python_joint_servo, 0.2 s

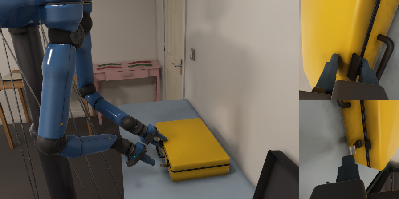R joints -43 -26 95 -52 -40 -15, 359 -111 82, 75 0 -66, 66 0 75, 0. L joints -44 -10 84 -52 -45 -16, 443 31 93, 78 0 -62, -62 -1 -78, 38. Torso joints 839. Base. Camera 225 -1051 831, 13 91 -40, 99 -16 -4
right.servo_j([-0.746, -0.462, 1.650, -0.902, -0.704, -0.263])
right.gripper.move(0.000)
left.servo_j([-0.775, -0.180, 1.458, -0.899, -0.778, -0.285])
left.gripper.move(0.038)
torso.move(0.839)
base.move(0.000, 0.000, 0.000)

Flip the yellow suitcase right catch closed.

right.servo_j([-0.792, -0.431, 1.530, -1.113, -0.682, -0.023])
left.servo_j([-0.766, -0.173, 1.444, -0.868, -0.774, -0.310])
left.gripper.move(0.036)
